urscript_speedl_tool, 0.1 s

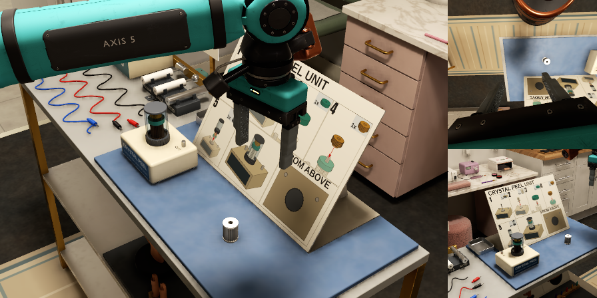R 58 510 723, 0 100 0, -72 0 70, 76. Camera 820, 0 58 82, 100 0 0

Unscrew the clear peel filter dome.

speedl(in_tool([-0.020, 0.242, 0.033, 0.00, 0.01, 1.34]), a=5)
rq_move(79)
